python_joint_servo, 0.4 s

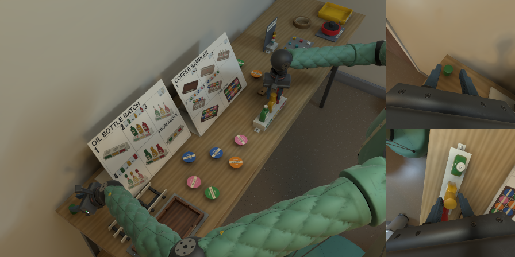R joints 17 52 -34 124 53 -100 114, 566 -315 118, 0 -1 -100, 92 40 0, 36. L joints 70 49 -101 71 19 -36 -90, 1002 524 70, 76 24 -61, 30 -96 0, 44. Torso joints 859. Base. Camera 280 895 1270, 33 -57 -75, -87 -50 -1
right.servo_j([0.292, 0.916, -0.592, 2.165, 0.920, -1.744, 1.989])
right.gripper.move(0.036)
left.servo_j([1.220, 0.854, -1.769, 1.248, 0.337, -0.629, -1.575])
left.gripper.move(0.044)
torso.move(0.859)
base.move(0.000, 0.000, 0.000)

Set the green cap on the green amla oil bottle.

right.servo_j([0.401, 0.999, -0.744, 2.166, 0.982, -1.653, 1.153])
left.servo_j([1.221, 0.855, -1.768, 1.248, 0.337, -0.629, -1.574])
